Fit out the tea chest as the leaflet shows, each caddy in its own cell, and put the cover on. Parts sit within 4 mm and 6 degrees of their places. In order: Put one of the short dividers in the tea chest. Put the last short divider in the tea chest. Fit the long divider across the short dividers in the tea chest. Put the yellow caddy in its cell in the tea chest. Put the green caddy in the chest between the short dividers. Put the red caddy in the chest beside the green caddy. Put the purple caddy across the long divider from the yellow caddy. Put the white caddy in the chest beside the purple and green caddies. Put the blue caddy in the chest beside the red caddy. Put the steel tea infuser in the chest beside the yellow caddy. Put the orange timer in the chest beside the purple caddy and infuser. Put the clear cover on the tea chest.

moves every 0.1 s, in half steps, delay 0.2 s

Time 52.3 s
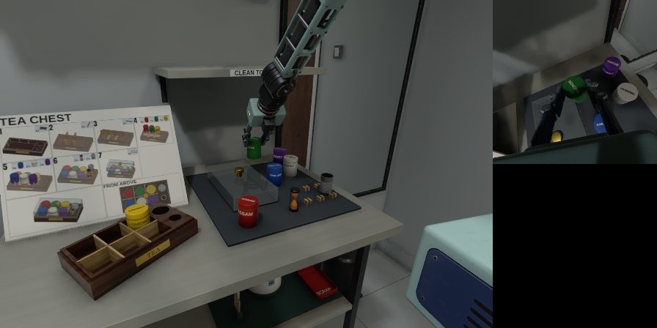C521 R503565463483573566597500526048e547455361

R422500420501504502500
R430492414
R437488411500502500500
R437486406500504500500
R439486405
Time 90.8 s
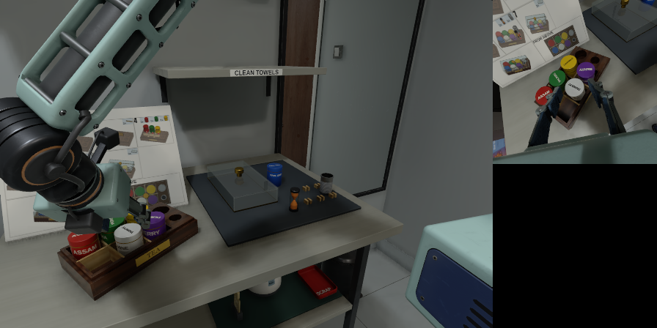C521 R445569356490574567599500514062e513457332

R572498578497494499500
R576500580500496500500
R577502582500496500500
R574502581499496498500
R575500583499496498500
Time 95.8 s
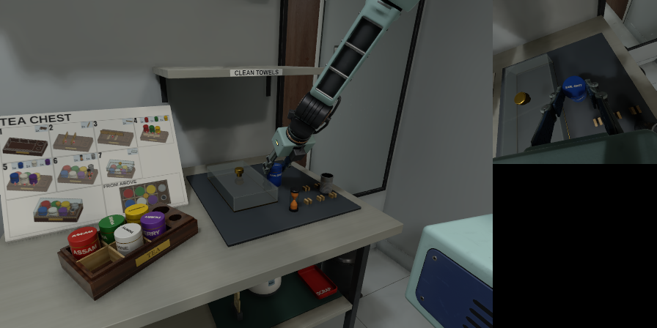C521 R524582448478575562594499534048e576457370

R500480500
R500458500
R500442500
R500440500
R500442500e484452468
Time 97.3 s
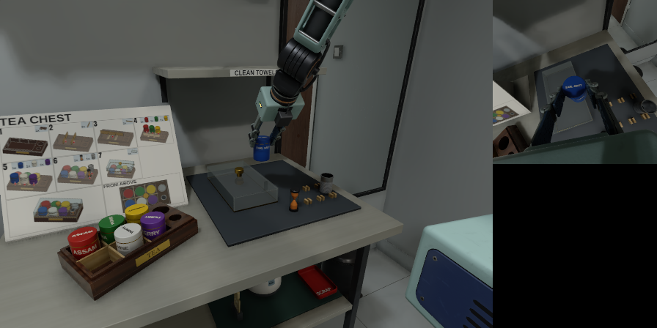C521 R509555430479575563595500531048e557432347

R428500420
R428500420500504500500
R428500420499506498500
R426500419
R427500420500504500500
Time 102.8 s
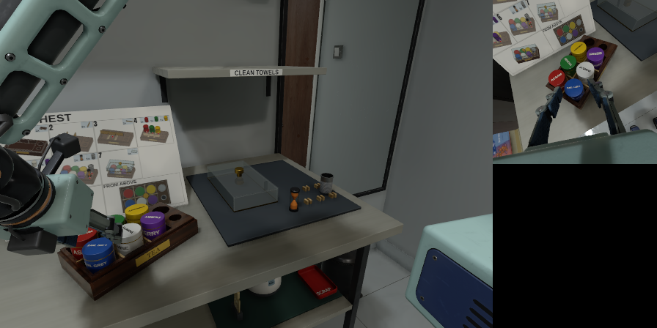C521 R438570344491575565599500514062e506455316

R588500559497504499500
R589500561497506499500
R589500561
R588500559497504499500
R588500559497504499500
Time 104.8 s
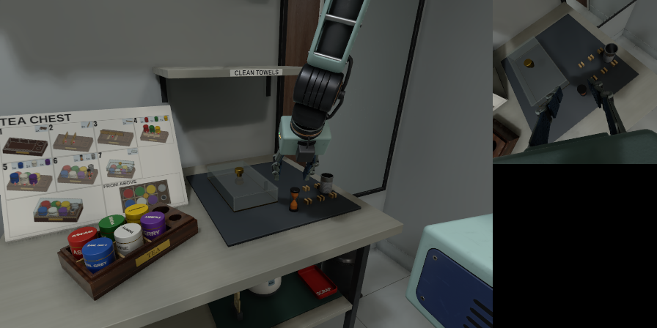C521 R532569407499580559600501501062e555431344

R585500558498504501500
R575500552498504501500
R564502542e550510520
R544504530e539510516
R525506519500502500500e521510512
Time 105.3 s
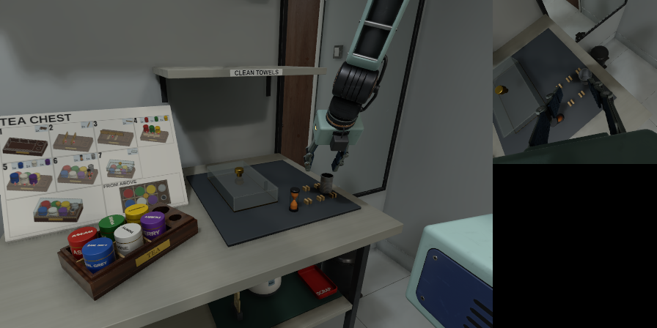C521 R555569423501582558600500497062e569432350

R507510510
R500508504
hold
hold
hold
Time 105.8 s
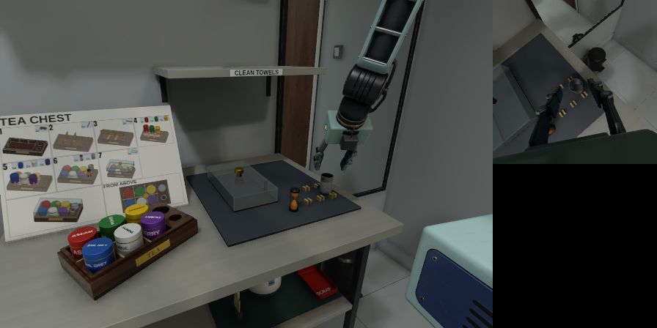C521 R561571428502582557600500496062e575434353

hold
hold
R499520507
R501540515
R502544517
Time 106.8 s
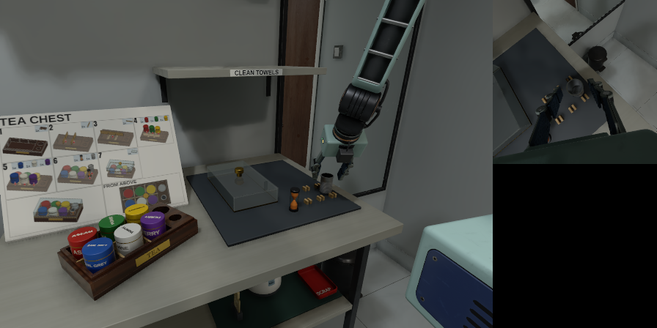C521 R561581431502582557600500496062e576443361

hold
R500500500500500500471
hold
hold
hold
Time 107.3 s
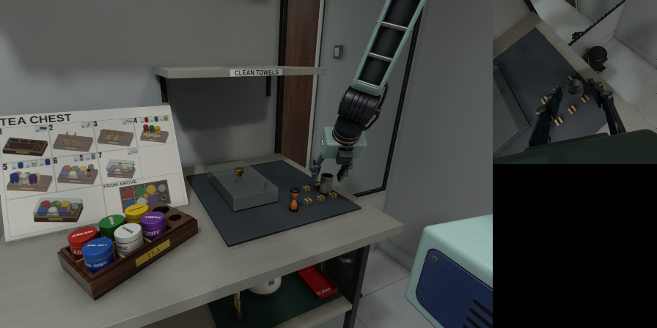C521 R561581432502582558600500496059e577444361

hold
hold
hold
hold
R495478498
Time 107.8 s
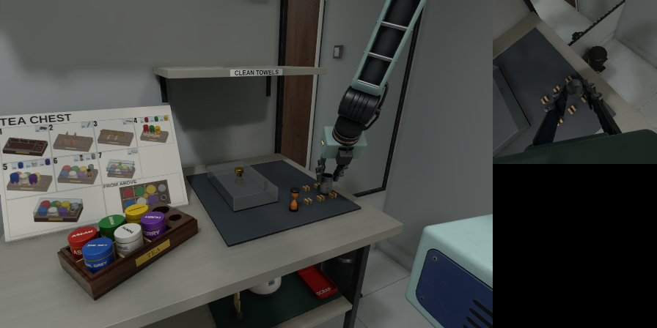C521 R561581432502582558600500496036e577443361

R487456496
R472446489500502500500
R455450482500504500500
R436458479499504498500
R424468473499506498500e414478453
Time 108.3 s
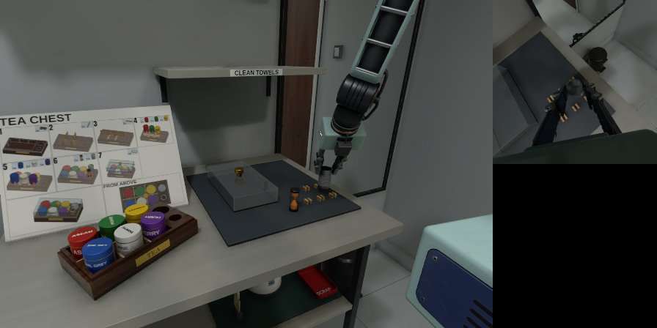C521 R557573430502582558600501495036e570435354

R415478469502506499500e412486454
R410486467502506499500e421494459
R404492465500508500500e431502465
R402496464499508498500
R401500462500506500500
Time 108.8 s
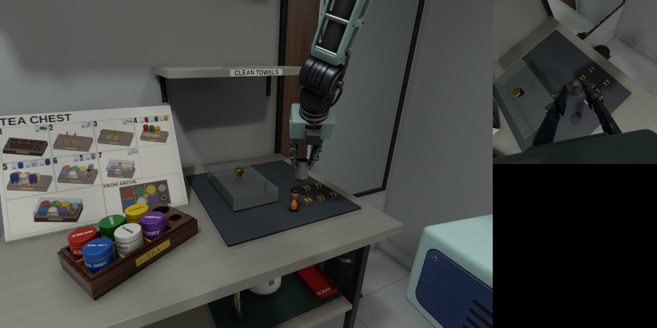C521 R537566423505581558600500491036e553432344

R401500462500506500500
R398500462500506500500
R398500462500506500500
R399502463501508502500
R399500463499508503500
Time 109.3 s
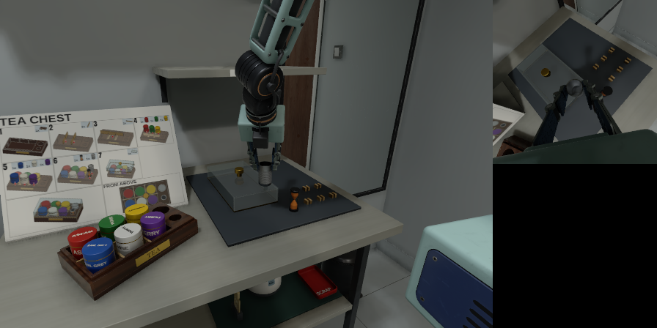C521 R510565413509582557599499485036e539436339

R397500464501506502500
R397500464501506502500
R401502462500506500500
R402502464500506500500
R403502466501506502500
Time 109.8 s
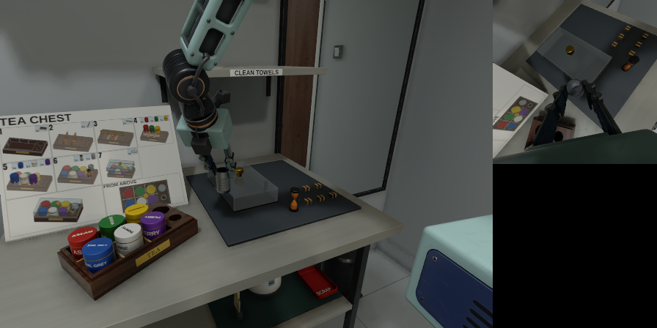C521 R482565403513582556597500478036e527444337

R410504467501504502500
R417508468501504502500
R423510471501504502500
R441512480500502500500
R460514487500502500500
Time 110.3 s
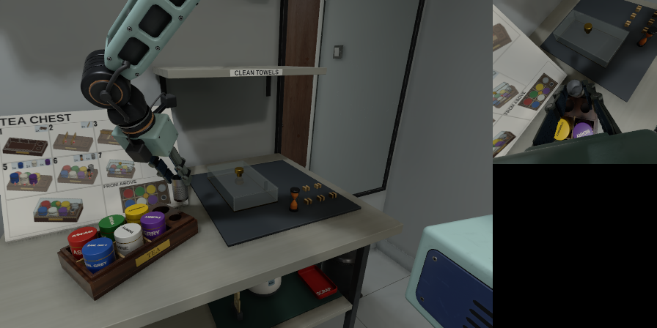C521 R455567393516582555596500471036e511461333

R479512493
R489510496
hold
hold
hold
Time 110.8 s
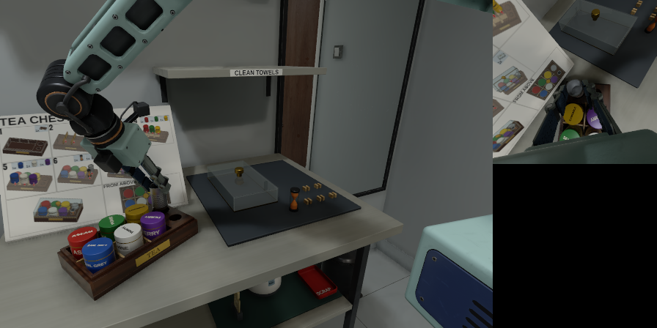C521 R447570390517582555595500470036e507468331

R500500500
hold
hold
R500508500
R503518501503500501500
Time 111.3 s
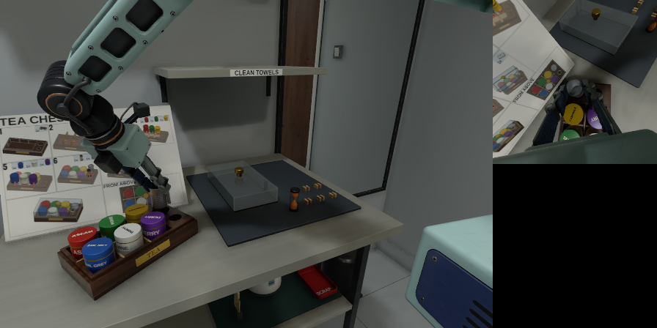C521 R447570390517582555595500470036e507468331

R503526501
R500530500
R500534500
R500534500
R500528500
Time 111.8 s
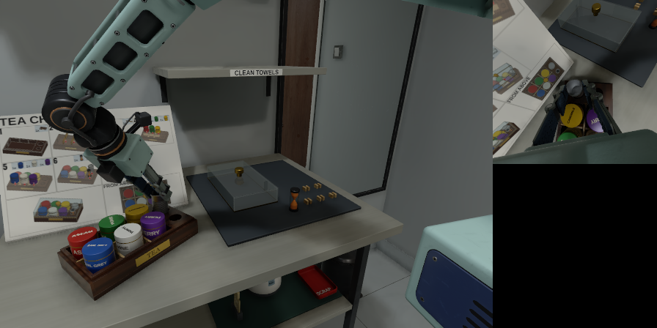C521 R447575390517581556595501470036e506471331

R498516501
R500508500
R499506498498500501500
hold
hold
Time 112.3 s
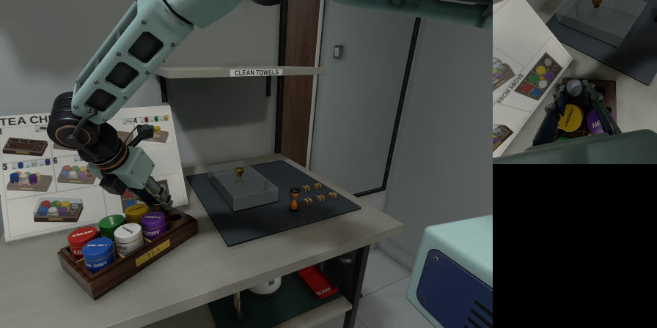C521 R447580390517581556595501470036e505475331

R499506498499500498514
hold
R500502500
hold
R500486496
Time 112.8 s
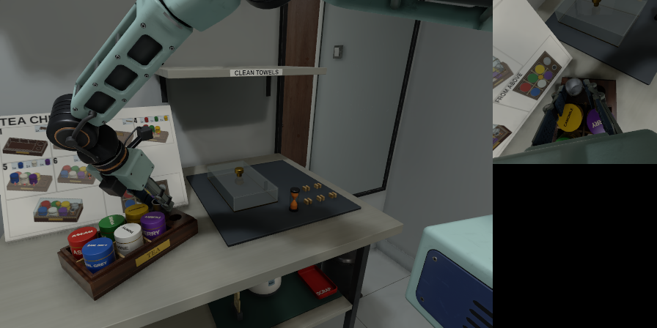C521 R447581390518581556595500470048e505475331

R497468490
R503454487501496502500
R520450490500488500500
R540458500500480500500
R558474509500474500500
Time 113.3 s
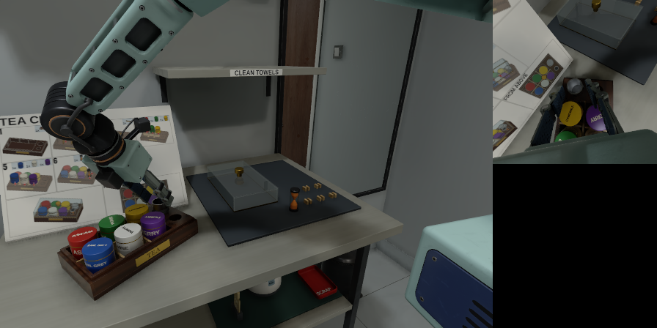C521 R447574388515581556596501472050e508465331

R572488515500468500500
R578494517500466500500
R580496516500466500500
R580500516500466500500
R583500519502464499500
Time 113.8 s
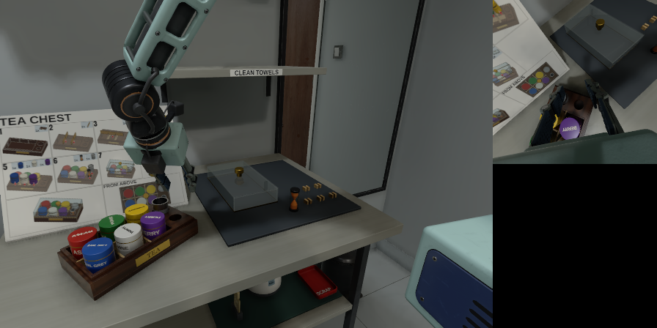C521 R463569391500581559600502497050e519448332

R585500518502464499500
R585502518499464498500e573468539
R585502518500462500500e597476563
R581500518501462502500e605484566
R577500515500460500500e614490562
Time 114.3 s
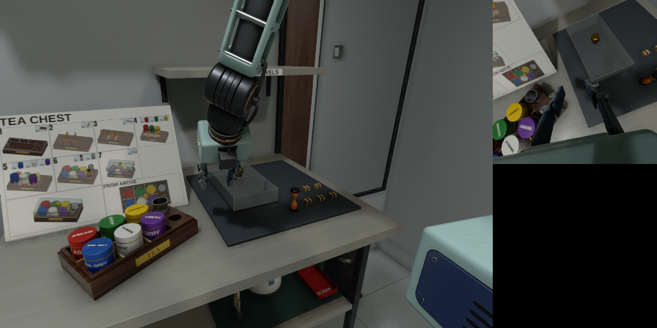C521 R488569396479580556594501534050e540434338

R578500517500460500500e625496558
R581500518501462502500e632504550
R581500520501462502500
R581500520501460502500
R581500518501462502500
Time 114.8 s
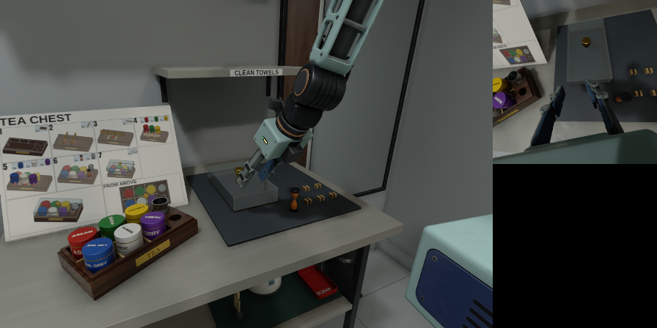C521 R510569400460579546577501564050e574434352

R581500518501464502500
R576500518503464501500
R570502519503468501500
R560502517501474502500
R544504512501480502500
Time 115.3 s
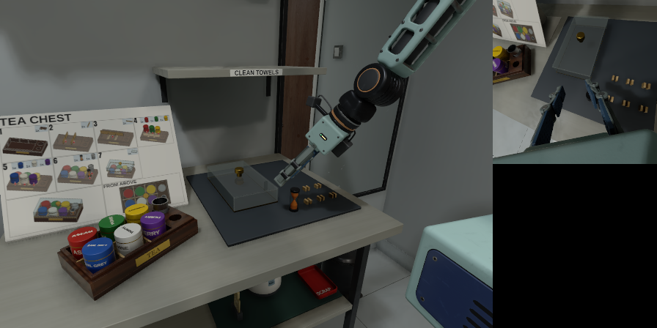C521 R531569405447579531550500586050e615445354

R526506507501488502500
R508510503
hold
R498504501
R500502500
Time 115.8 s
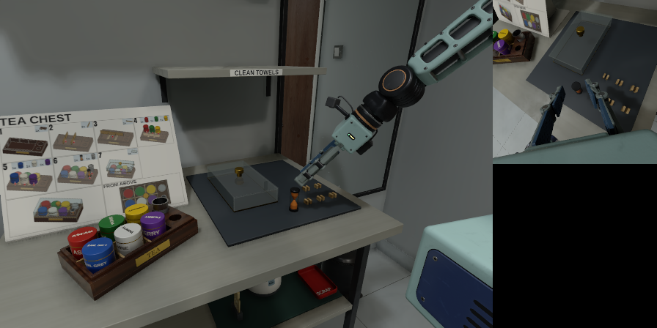C521 R540570407443578524539500592050e629454352

hold
hold
hold
R496516502
R491532504
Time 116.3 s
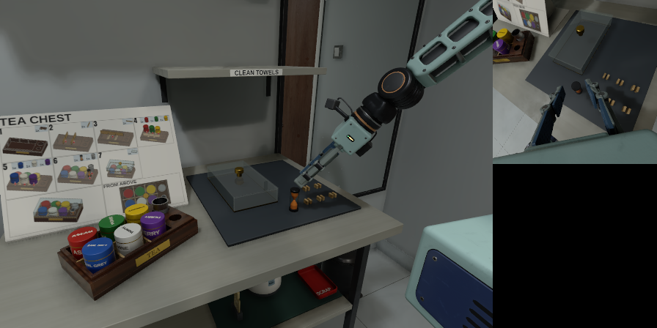C521 R539571407443578524539500592050e629454352

R487538506
R489538505
R493530504
R495522503
R495514503
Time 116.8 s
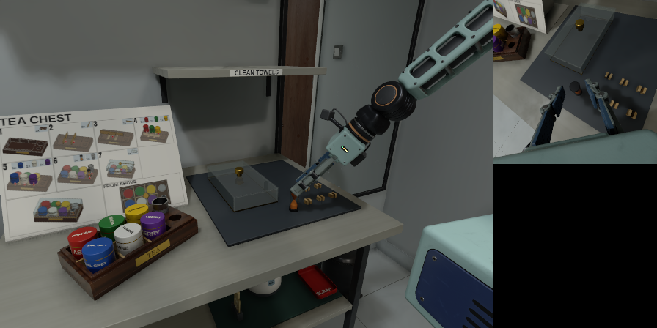C521 R537578408442578524539500592050e626459357

R496510502
hold
hold
R500500500500500500471
hold
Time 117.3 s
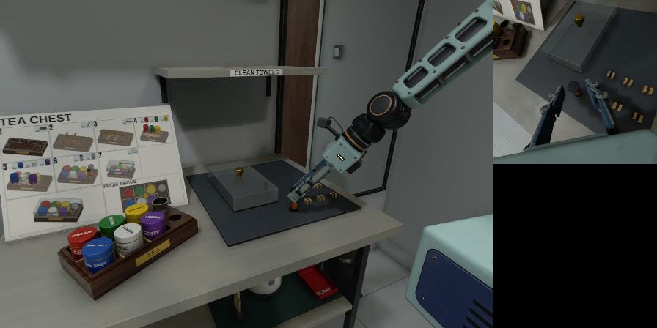C521 R536582409443578524539500592050e625462360

hold
hold
hold
hold
hold
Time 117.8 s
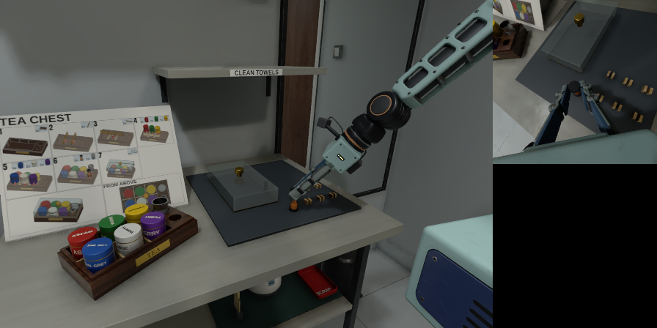C521 R536582409443578524539500592025e625462360

R500500500500500500495
hold
hold
hold
hold
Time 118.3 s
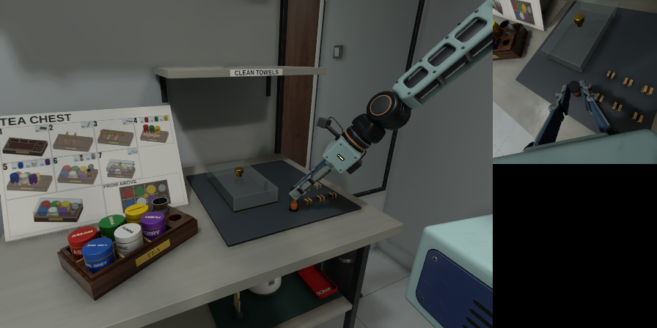C521 R536582409443578524539500592025e625462360

R500480500
R499460498
R492448497500498500500
R481450494500496500500
R457460486500490500500
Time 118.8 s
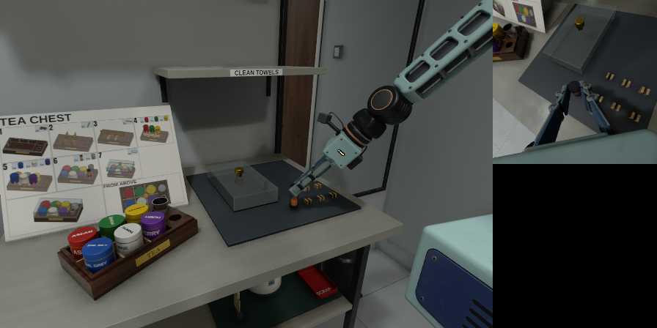C521 R536578408443578524539500592025e625458358

R431472479500486500500e469490513
R416486475500484500500e456498524
R411492473500482500500e445502530
R406498469501480502500e439504530
R403500468501480502500e435508530
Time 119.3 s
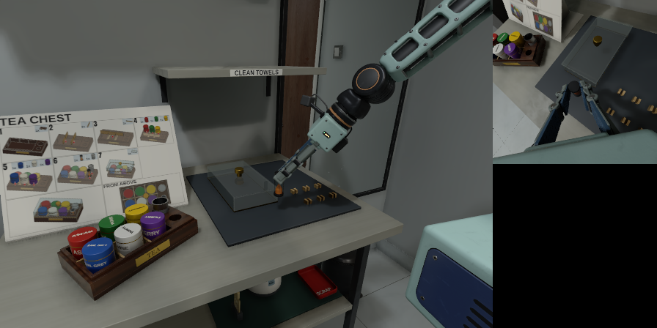C521 R520568403441578518529500596025e615453360

R402500469500480500500e434512529
R401498467500480500500
R402498469500480500500
R402500469500480500500
R404500470501480502500
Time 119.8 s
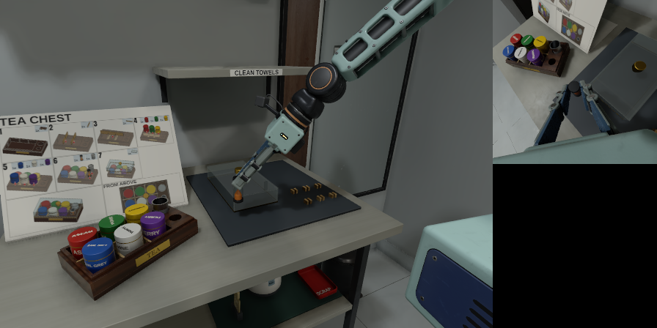C521 R493568395438578506510500599025e596456368

R409500470501482502500
R414500471500484500500e441532516
R426502477500486500500e451532513
R442502482501488502500e461526511
R462504487501492502500e471516505
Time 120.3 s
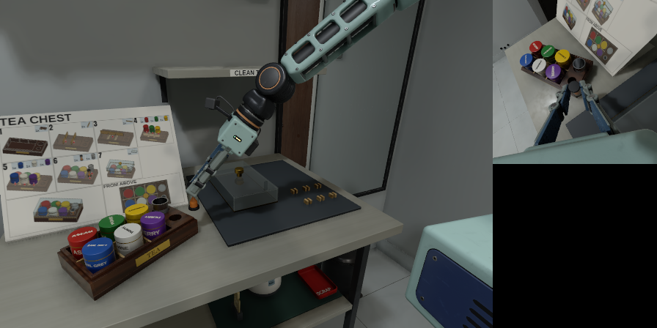C521 R470568388438579496494500600025e582462372

R481506494
R495508498
R500506500
hold
hold
